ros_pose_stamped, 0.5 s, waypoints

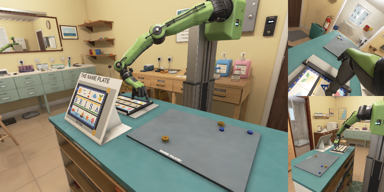R -67 -596 70, 6 7 -100, 95 32 8, 71, tips 15 -11 123, 15 106 124, 6 43 75, -10 40 66. Base. Camera 652 -1024 367, -80 51 -32, 54 84 -3
pose: {position: {x: -0.0674, y: -0.5962, z: 0.0700}, orientation: {x: 0.582, y: 0.812, z: 0.045, w: 0.003}}
gripper: {position: 0.0709}
thumb: {thumb_x: 0.0146, thumb_y: -0.0115, thumb_z: 0.1232}
index: {index_x: 0.0152, index_y: 0.1056, index_z: 0.1237}
middle: {middle_x: 0.0057, middle_y: 0.0431, middle_z: 0.0748}
ring: {ring_x: -0.0098, ring_y: 0.0402, ring_z: 0.0656}
base: {forward: 0.0000, left: 0.0000, turn_left: 0.000}

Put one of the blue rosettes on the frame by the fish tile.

pose: {position: {x: 0.0306, y: -0.6138, z: 0.0652}, orientation: {x: 0.583, y: 0.811, z: 0.052, w: -0.012}}
gripper: {position: 0.0449}
thumb: {thumb_x: 0.0147, thumb_y: 0.0029, thumb_z: 0.1248}
index: {index_x: 0.0152, index_y: 0.0810, index_z: 0.1112}
middle: {middle_x: 0.0058, middle_y: 0.0432, middle_z: 0.0755}
ring: {ring_x: -0.0098, ring_y: 0.0404, ring_z: 0.0657}
